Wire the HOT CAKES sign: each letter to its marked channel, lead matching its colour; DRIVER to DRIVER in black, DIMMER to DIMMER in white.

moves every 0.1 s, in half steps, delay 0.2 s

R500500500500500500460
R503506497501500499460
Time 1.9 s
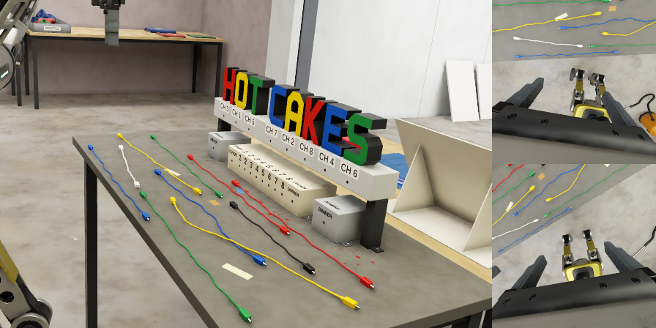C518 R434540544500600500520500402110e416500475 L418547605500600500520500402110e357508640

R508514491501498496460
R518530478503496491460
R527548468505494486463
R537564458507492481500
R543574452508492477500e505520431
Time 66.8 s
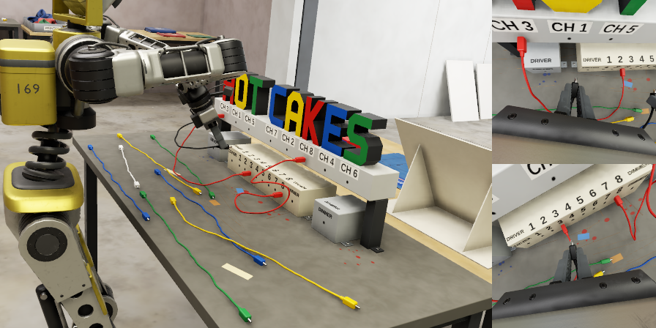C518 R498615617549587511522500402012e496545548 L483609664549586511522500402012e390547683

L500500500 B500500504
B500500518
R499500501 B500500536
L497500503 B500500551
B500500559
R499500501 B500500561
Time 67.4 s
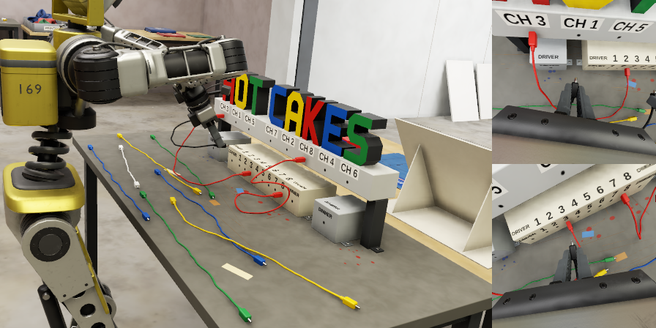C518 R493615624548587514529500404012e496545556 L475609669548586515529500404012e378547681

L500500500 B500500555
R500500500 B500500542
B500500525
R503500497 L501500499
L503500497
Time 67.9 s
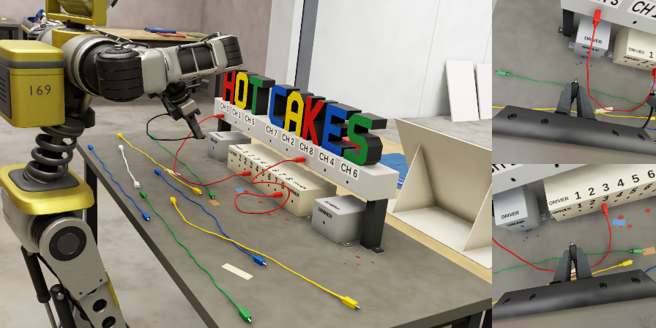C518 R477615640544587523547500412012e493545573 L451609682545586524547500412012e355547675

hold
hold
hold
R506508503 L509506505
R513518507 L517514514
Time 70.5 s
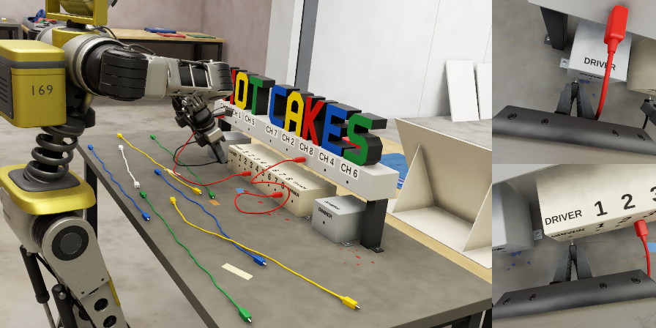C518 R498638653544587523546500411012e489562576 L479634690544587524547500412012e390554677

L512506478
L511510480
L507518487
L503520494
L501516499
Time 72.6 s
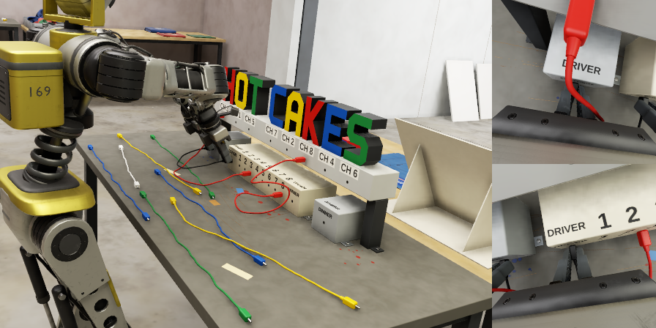C518 R501638655543588522547499412012e487564577 L486638687543587523546500411012e398558675

R497500497 L497500500
L497500500
hold
hold
R499498499500500500512 L497500500500500500512
hold
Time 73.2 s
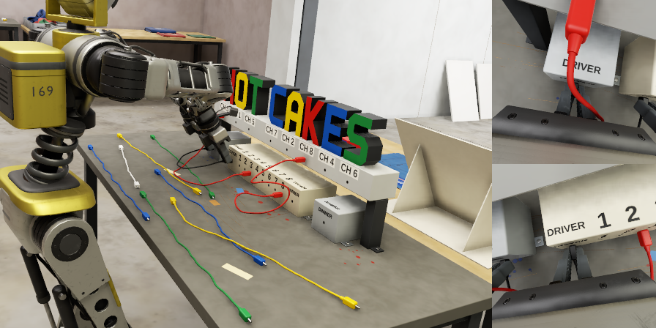C518 R501638655545586524547500412012e489563576 L486638687545586523546500411012e397557676

hold
hold
R499498499 L500496500
R496492496 L496492499
R488482489500504500500 L489484497500498500500
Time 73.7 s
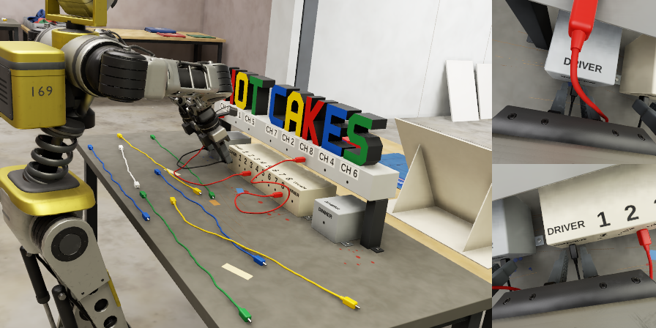C518 R501638655544586524547500412024e489563576 L485638687545586523546500411024e396557676

R477470481500508500500 L479476494500494500500
R461460471500514500500 L464466488500490500500
R449454460500522500500 L450460483500484500500
R448456453499530501497 L440458485500476500500
R455464452499536501500e500484503 L437462490500472500500e453478506
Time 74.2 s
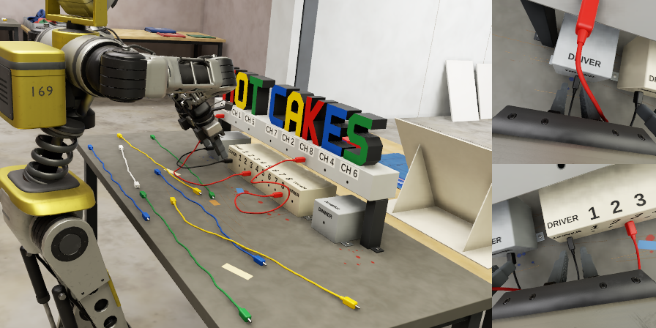C518 R495630650546586520540500408024e491555575 L479632685544586526551500414024e388554678

R468474453500538500500 L438468505499468501500
R485486452499538499500e499486501 L441474521499466501500
R496492455497538500500 L446480537500466500500
R500494456500538500500 L452486545500468500500
R503498459500538500500 L459494546499468501500
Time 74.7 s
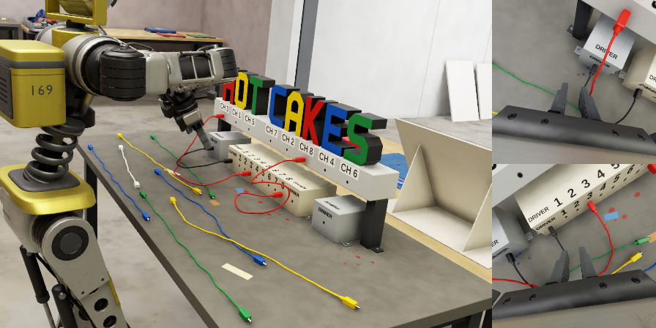C518 R486623637550586504507500400021e491551575 L463623686535586537573499432024e376549678

R506498464500536500500 L466496545500466503500
R506498467499536501500 L470498540501466501500
R506500470499538501500 L474500539500468500500
R508500471500538500500 L476500537500468500500
R506500470500538500500 L476500537500466500500
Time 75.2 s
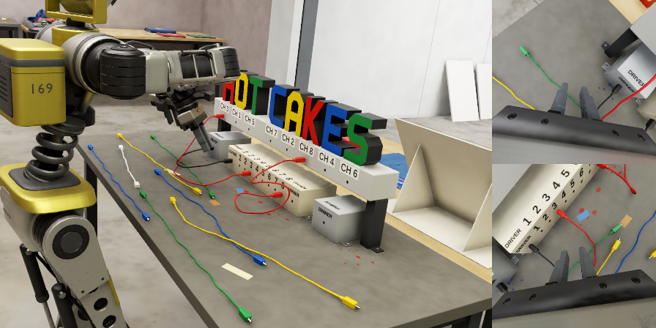C518 R487622627548587486473500404021e493552574 L453621698521587545590500457024e373549678

R506500470500538500500 L476502535500466500500
R505500472500536500500 L476502535500468500500
R505502472500536500500 L477504536500468500500
R506504470500538500500 L477506536500466500500
R506510470500538500500 L476512535500466500500
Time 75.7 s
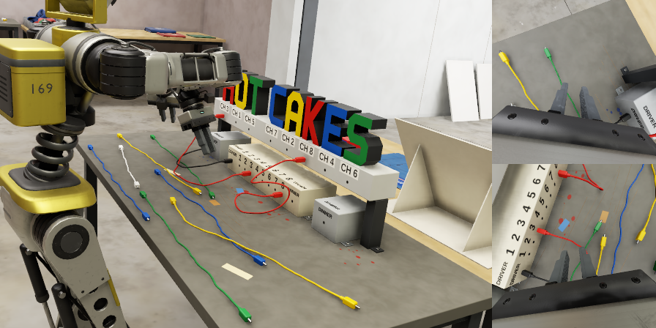C518 R488622619541587471441500419021e495554572 L446621708507587549599500487024e374550678

R505516472500536500500e508504494 L474518536501468501500
R505522472499536499500e507496493 L476524535501468501500e517510502
R505524474500538500500 L476526535500466500500e521506501
R505524474500538500500 L476526535500468500500
R505526472499536501500 L475530532500470500500
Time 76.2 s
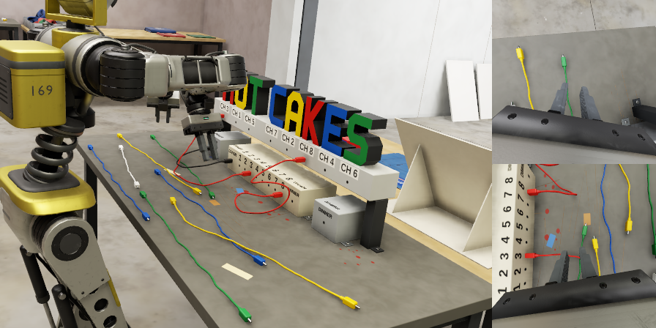C518 R490626611529586459417501444021e498556569 L439626717491587549598500518024e379552678

R503526470500534500500 L477530533500472500500
R505528469500530500500 L477530533500478500500
R503530467500522500500 L478526532500484500500
R503528467500512500500 L482524527500492500500
R502522472500506500500 L486518520501496499500
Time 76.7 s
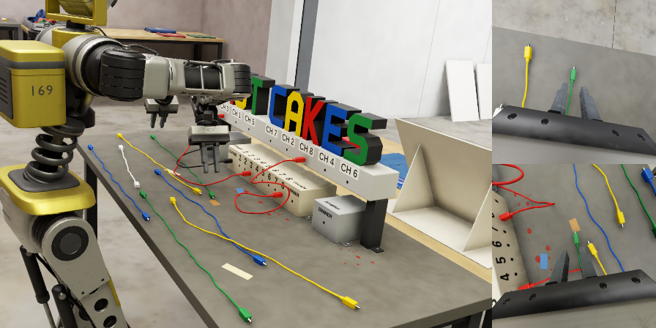C518 R491633603514586452404500472021e502561564 L433634726479587545591500542024e384557678

R502514480 L490512513
R501508490 L495506509
hold
R501502499 L499502501
hold
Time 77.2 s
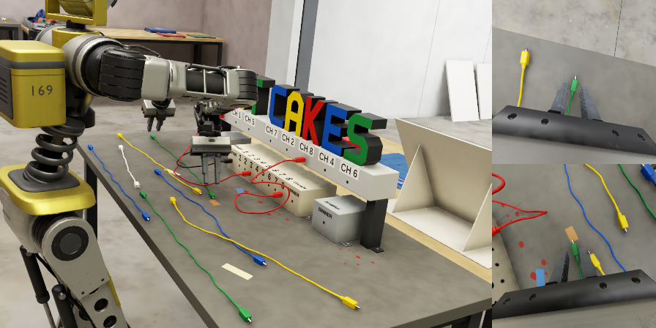C518 R491637598512586451403500477021e505562561 L430637731478587545589499545024e384558678

R500500500
hold
hold
R501512496500496500500 L500512506
R503526491500494500500 L499526510
R503532491 L499532507
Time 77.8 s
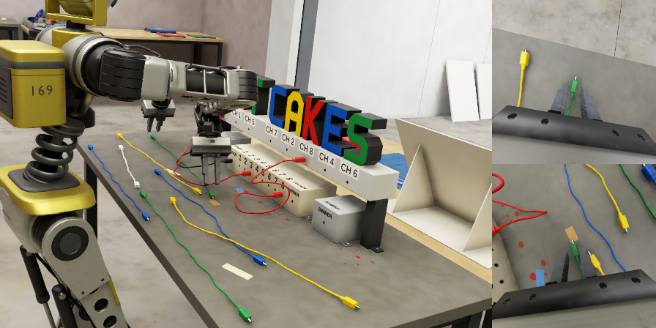C518 R492638597513587452403500475021e505563561 L430638731478587545589499545024e384559678

R501528496500498500500 L500528503
R500520500 L500520500
R500512500 L499512501
hold
hold
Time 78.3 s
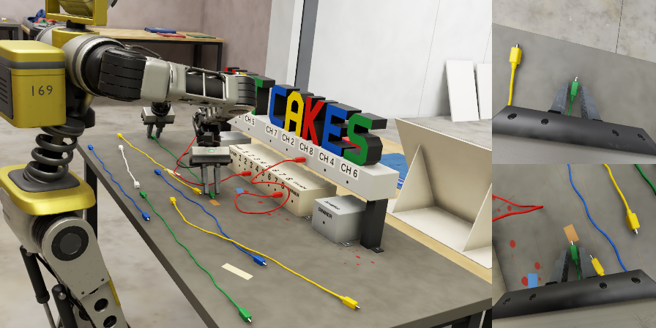C518 R492645596514586452404500473021e504566561 L430645732478587545589500545024e387562677

R500500500500500500479 L501500499500500500476
hold
hold
hold
hold
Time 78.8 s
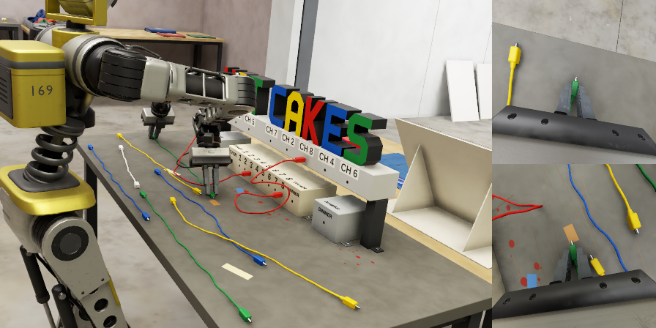C518 R492645596514586452404500473012e504566561 L430645732478587545589500545012e387563677

hold
R499492501500496500500 L501492499500502500500
R499480504500492500500 L503482497500504500500
R500464508500486500500 L505468494500510500500
R500452508500480500500 L510458487500514500500
R505446510500474500500 L521450475500520500500
R510448507500468500500 L533446462500526500500
R516452507500464500500 L545448449499530501500
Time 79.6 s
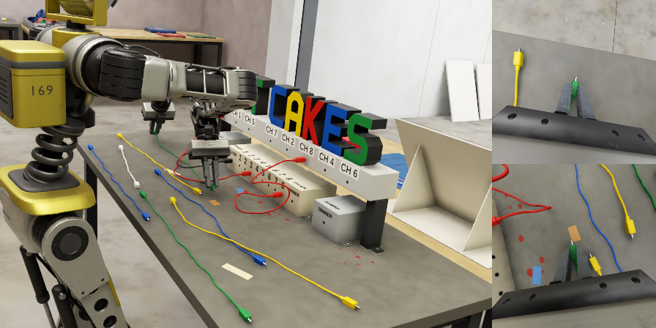C518 R492637598520587454408500461012e505560561 L432638730482587547593499537012e382558678

R516458507500464500500 L551452441499534501500
R517460505499464501500 L556454435500534500500
R519460507500462500500 L558456433500534500500e507474498
R519466507500462500500 L560460433500534500500
R516474507500462500500 L559466432500534500500
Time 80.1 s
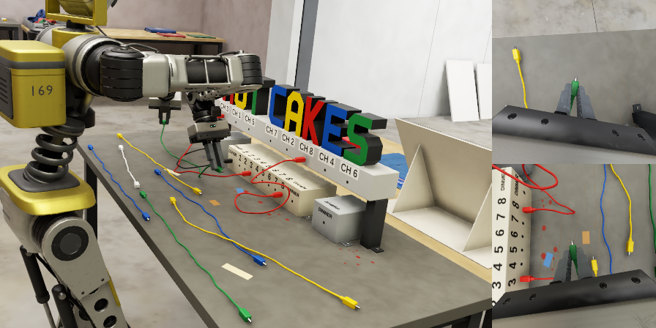C518 R496624600533587463426500433012e507550559 L445624715496587550600500508012e380551678

R517484508500462500500 L559474432500534500500
R517492508500464500500 L558482433500534500500
R516498507500464500500 L559488432500534500500
R516500507500462500500 L559490432500534500500
R516500507500462500500 L559490432499534499500
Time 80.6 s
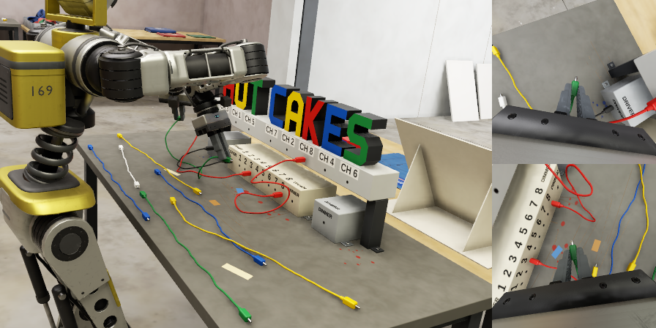C518 R501619602544587477453500411012e509545555 L460617697512586549597500476012e386548678

R514500508500462500500 L557490430497534500500
R514502508500462500500 L559490429499534501500e545488490
R514504508500464500500 L559488429500534500500
R514512508500464500500 L557488430500534500500
R513520507500462500500 L556488429499534499500
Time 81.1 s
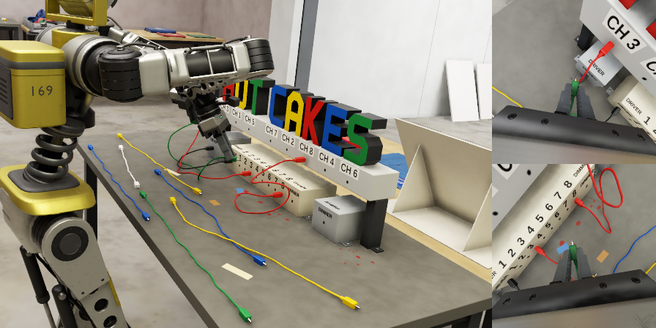C518 R505620604550587494488500401012e512543550 L476614678526587542585500447012e397546676

R513530507500462500500 L556486429499534499500
R513536507500462500500 L557484430500534500500
R512538508500462500500 L558484433500534500500
R513538510501464501500 L556486435500532500500
R516536509501468501500 L552492448500528500500
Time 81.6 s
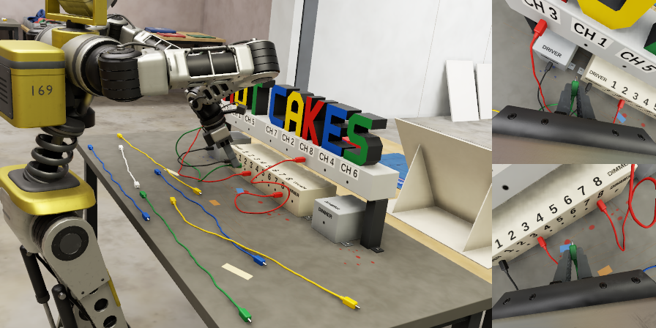C518 R508627606549586511523499403012e514545544 L491610659538587532564500423012e409545671

R521534509500474500500 L549498466500522500500
R527528512500482500500 L542506487499514499500
R530522512500490500500 L533510500
R524514509 L521508506
R516508507 L513504507501500499500
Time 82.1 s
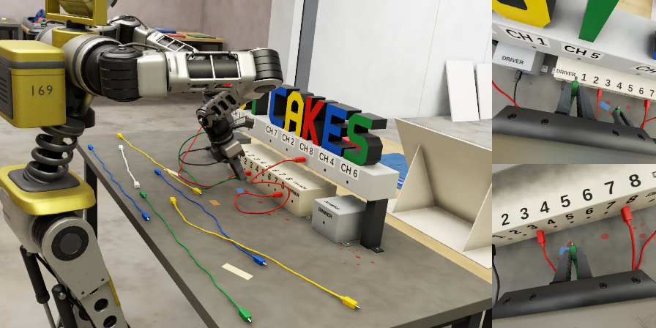C518 R514636608544587523545500411012e516549541 L504610649544587523547500412012e417546667

R507504504 L507502504
R503502503
hold
hold
hold
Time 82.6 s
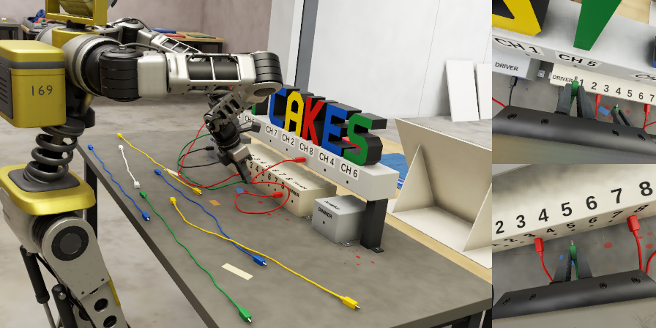C518 R517637610544587523546500411012e516550541 L507610650545586523547500412012e418547666

R513502498 L506502511
R524502498 L513504521
R524502501 L515504519
R519502507 L516502512
R514500508 L516500509
R514500508 L517498508
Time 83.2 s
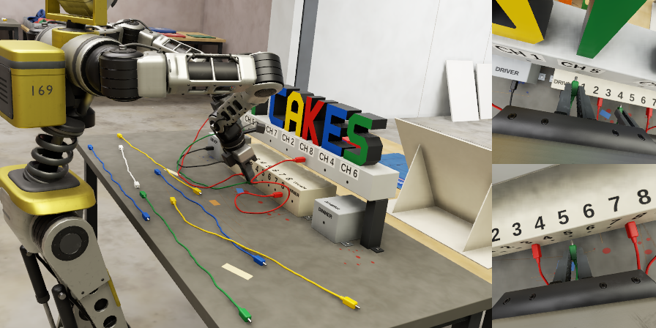C518 R521638610544587523546500411012e516551540 L509611653544587523547500412012e420548666

R517500508 L517498508
R522500512 L523500513
R526500513e497494506 L524500515
R527500515 L524500515e511496491
hold
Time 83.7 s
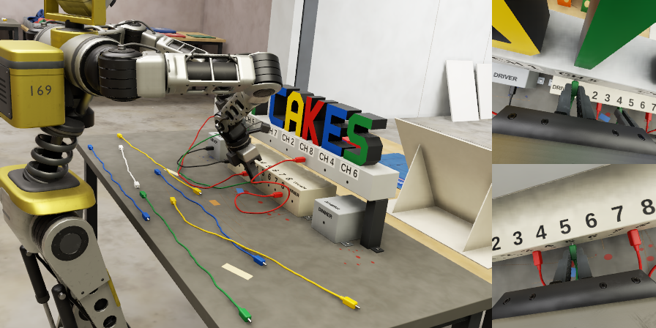C518 R524638611543587522546500411012e516550541 L513611655543587523547500412012e422549664

hold
R522500512504500496500
hold
hold
R510500504 L509500508
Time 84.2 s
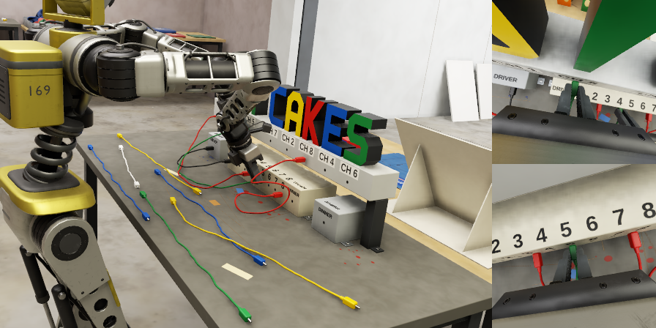C518 R524638612543587522546500411012e516550542 L513611655543588523546500411012e423548663

R499500499 L497500500
R496500499 L494500500
hold
hold
R497500497500500500512 L497500500500500500512
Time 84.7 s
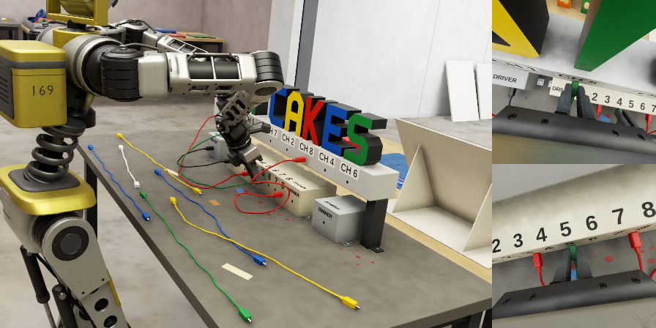C518 R524638612545586523546500411012e516550541 L513611655545586523546500411012e421547665

hold
hold
hold
R500498500 L500500500
R499492499 L496494499
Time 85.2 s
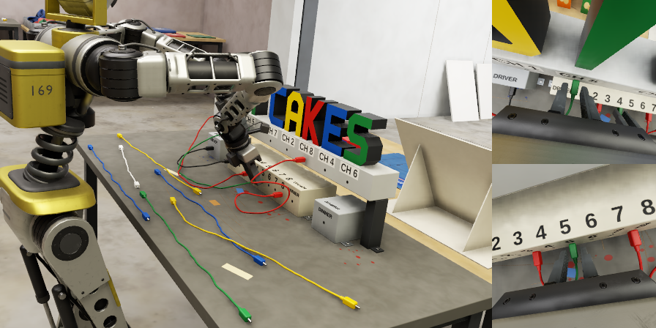C518 R524638611545586524546500411024e516550541 L512611655545586523546500411024e421547665

R493486496 L490486496
R480474489500504500500 L477478489500496500500
R466464481499510501500 L461474480500490500500
R452456469500516500500 L441474469500484500500
R446454455500522500497 L427478461500478500497
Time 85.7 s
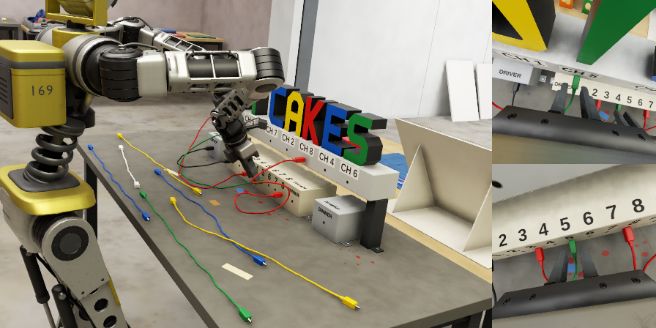C518 R519633609545587522543500410024e516546540 L507607652544586525549500413024e418544666

R460462437500524500500 L425488451501472501500
R482472423500524500500 L436498442500466503500
R509484409499522501500 L456512433499464501500
R525490400499520501500 L470522427500464500500
R535494396500518500500 L480526426500462500500
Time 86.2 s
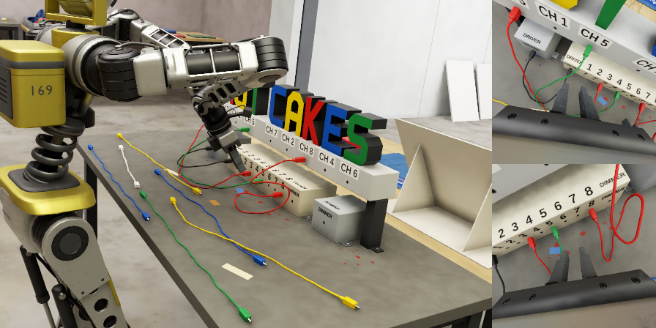C518 R512624591549586512524500403021e518541530 L490605639536586535571500429021e418540666

R537496394499518499500e507508391 L485526428499462501500
R538496396499518499500e498530380 L487526435499462501500
R541496396499522501500e487534374 L486526442500462500500
R542498397499526501500e477526382 L484524447500462500500
R544498398500528500500e466528391 L484522450500462500500
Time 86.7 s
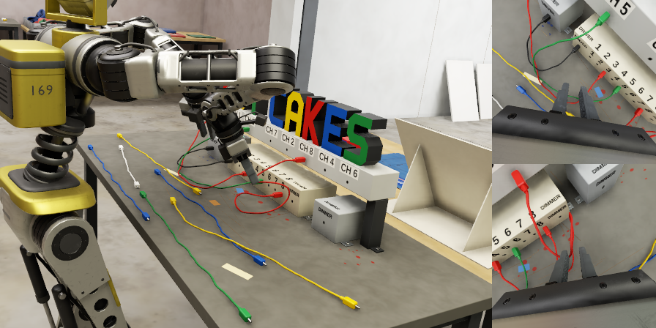C518 R522622563550587503506500400021e518545500 L485612621521587545591500458021e434545653

R545500397499530499500 L484524450500462500500
R547500395499530499500 L484522450500462500500e534512450
R547500398500532500500 L484522450500462500500e532502445
R545500397500532500500 L484522450500462500500e528506447
R545502397499532499500 L486524448500462500500
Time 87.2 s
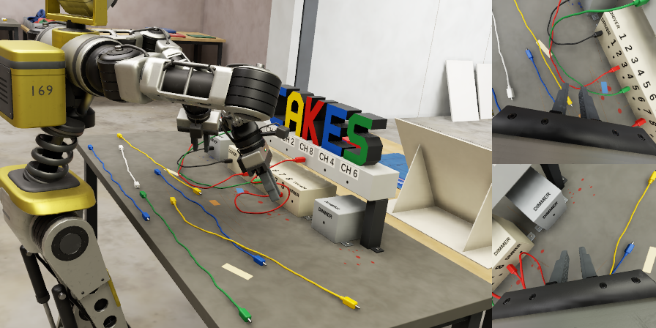C518 R534622535549587490479500402021e507550473 L481618607504586550600500492021e444550639

R545502397499532499500 L486522448500462500500
R544508398500530500500 L484524447499462499500
R542516400500530500500 L483526448499462499500
R544522401500530500500 L484526447500462500500
R543526403500530500500 L484526447500462500500
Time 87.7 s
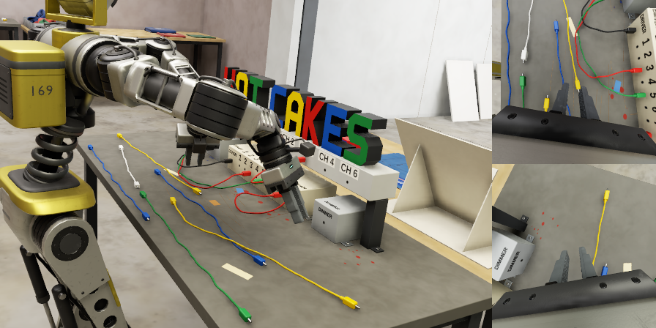C518 R546624507544587476452500412021e493555458 L477624593486587548596500528021e449557626

R541528401499530499500 L484528447500464500500
R541528404499530499500 L484528450500464500500e500550462
R540528411500526500500 L482528458500468500500e491564478
R537530420500522500500 L481530471499472499500e487566488
R531528435499514499500 L480528486499482499500e489540500
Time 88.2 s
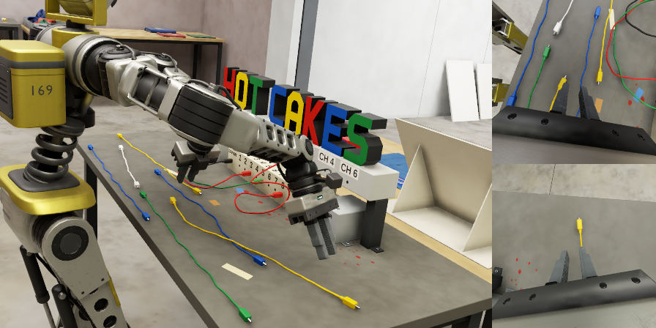C518 R557631481536587465430500429021e489556455 L472631579471586541581500558021e450569616

R524524454499508499500 L479526502500490500500e495510511
R516518474 L482520508e498498514
R510512487 L489512509
R504506496 L495506506
hold
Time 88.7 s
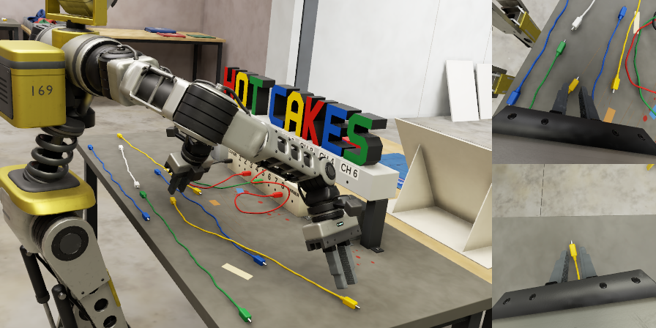C518 R563637470533586462425500434021e491555457 L468637579467587538575500566021e448574617

R500500500
hold
R500500500
hold
L500500500500502500500
R503506500 L499504501500516500500
R503510500 L497508503500530500500
R503512500 L497510503500536500500
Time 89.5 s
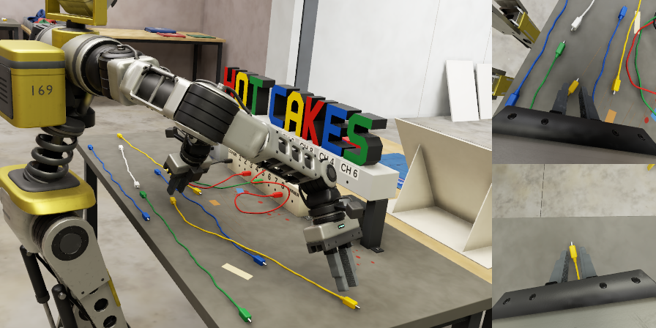C518 R563638470533586462425500434021e491555457 L467638579469586540578500562021e448574618

R504510498 L497510503500536500500
R506510500 L499510501500536500500
R504512501 L499512501500534500500
R503518500 L499518501500522500500
R501524499 L499522501
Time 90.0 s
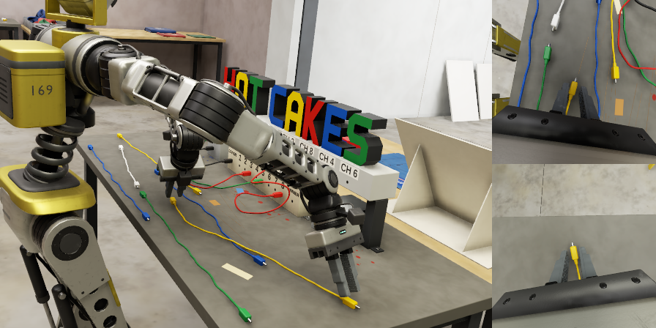C518 R564641470533586462425500434021e494555459 L467641580484587547594500533021e448573617

R500520500 L500520500
R499512501 L500514500
hold
R500502500
R501500501500500500479 L501500499500500500479
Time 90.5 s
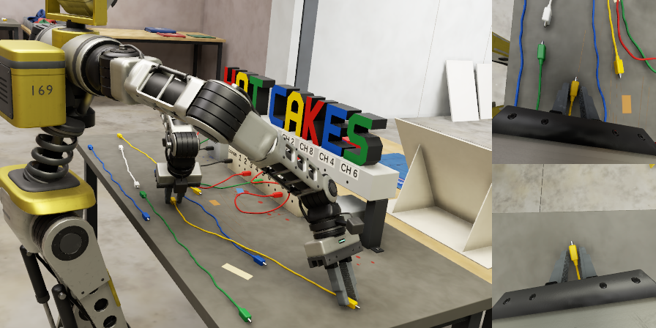C518 R564645470533586462425500434021e496555460 L467645580485586548595500530021e448574617

hold
L500500500
hold
R500500500
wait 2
R499490501501498501500 L501492499500502500500
R497478503500494500500 L501484499500504500500
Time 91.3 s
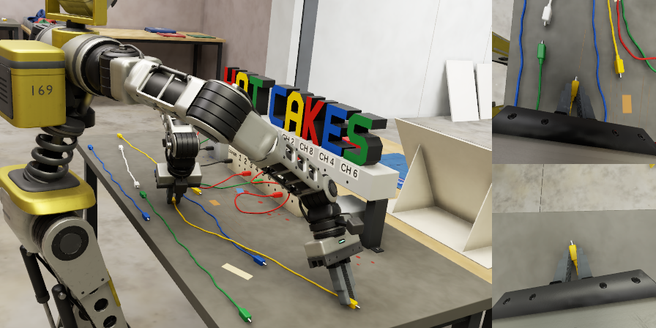C518 R564645470533586462425500434012e496555461 L467645580485586548596500530012e448574616

R495462511500490500500 L504470498500508500500
R491448521500484500500 L508456500500512500500
R487434540500480500500 L514442505500518500500
R482430557500478500500 L517430514500522500500
R479428574500478500500 L521422525500526500500
